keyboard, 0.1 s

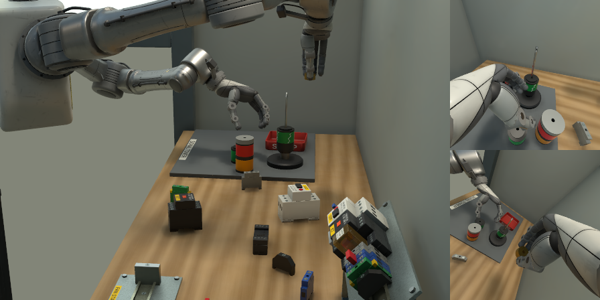R 209 342 1622, 0 100 1, 13 -1 99, 20, tips 15 31 135, 26 67 136, 7 68 135, -11 62 132. L 72 525 1804, 24 79 -57, -92 -1 -40, 64, tips 12 -11 134, 25 -91 136, 7 -91 136, -11 -91 131. Base. Camera 656, 0 32 95, 100 1 0

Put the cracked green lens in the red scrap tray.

R> x15 L> d11 r6 w4 q4
